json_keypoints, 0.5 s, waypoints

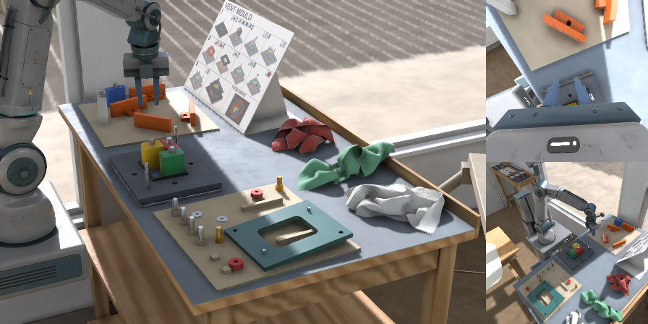R 434 216 983, 2 6 -100, 95 -32 0, 30. Base. Camera -125 -1539 1674, 38 82 -43, 91 -43 0
{"arm": {"points": [431.4, 208.8, 1103.2, 410.7, 224.2, 983.4, 457.9, 208.2, 983.5]}, "base": [0.0, 0.0, 0.000]}

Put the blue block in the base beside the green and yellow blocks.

{"arm": {"points": [436.5, 407.9, 1103.6, 414.1, 419.4, 983.7, 461.3, 403.4, 983.7]}, "base": [-0.2, 0.0, 0.000]}
